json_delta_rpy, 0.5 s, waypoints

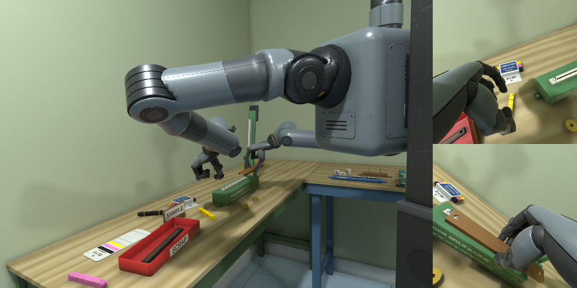R 664 26 129, 22 18 -96, 76 58 29, 20, tips 16 25 124, 25 62 125, 6 63 124, -14 43 57. L 516 266 140, 16 -34 -93, -80 -60 8, 15, tips 17 -24 108, 26 -68 109, 6 -44 75, -13 -40 66. Camera -396 584 392, 93 -35 -13, -36 -93 -5

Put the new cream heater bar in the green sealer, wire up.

{"right": {"position": {"x": 41.7, "y": 79.2, "z": -23.0}, "rotation": {"roll": -10.5, "pitch": 11.7, "yaw": -2.2}, "grip": 0.06, "thumb": {"thumb_x": 1.2, "thumb_y": 11.9, "thumb_z": -2.8}, "index": {"index_x": -1.0, "index_y": -6.6, "index_z": -2.0}, "middle": {"middle_x": 0.0, "middle_y": -4.0, "middle_z": -1.3}, "ring": {"ring_x": 0.1, "ring_y": 0.1, "ring_z": 0.0}}, "left": {"position": {"x": 0.3, "y": 0.7, "z": -0.2}, "rotation": {"roll": 0.1, "pitch": 0.2, "yaw": 0.0}, "grip": 0.16, "thumb": {"thumb_x": 0.1, "thumb_y": 0.0, "thumb_z": 0.0}, "index": {"index_x": 0.2, "index_y": 0.1, "index_z": 0.0}, "middle": {"middle_x": 0.0, "middle_y": 0.2, "middle_z": -0.7}, "ring": {"ring_x": -0.1, "ring_y": 0.0, "ring_z": 0.1}}}
